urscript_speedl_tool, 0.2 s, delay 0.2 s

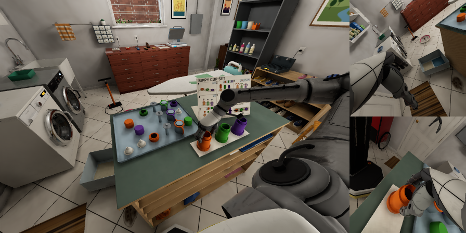R 166 491 410, 0 100 0, -90 0 -43, 61, tips 12 12 134, 26 89 136, 7 89 135, -11 47 60. L -635 327 8, 0 100 0, 46 0 -89, 104, tips 9 10 133, 25 -112 135, 6 -113 135, -11 -113 131. Base. Head -27 40. Camera 578, 0 64 76, 100 0 0

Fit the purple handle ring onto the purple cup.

speedl(in_tool([0.000, 0.000, 0.000, 0.00, 0.00, 0.00]), a=5) # right
rq_move(67) # right
set_thumb([0.000, 0.000, 0.000]) # right
set_index([-0.005, -0.007, 0.000]) # right
set_middle([0.000, 0.000, 0.000]) # right
set_ring([0.000, 0.003, 0.014]) # right
speedl(in_tool([0.000, 0.000, 0.000, 0.00, 0.00, 0.00]), a=5) # left
rq_move(0) # left
set_thumb([0.000, 0.000, 0.000]) # left
set_index([0.000, 0.000, 0.000]) # left
set_middle([0.000, 0.000, 0.000]) # left
set_ring([0.000, 0.000, 0.000]) # left
set_base([0.000, 0.000, 0.00])
set_head([0.00, 0.00])
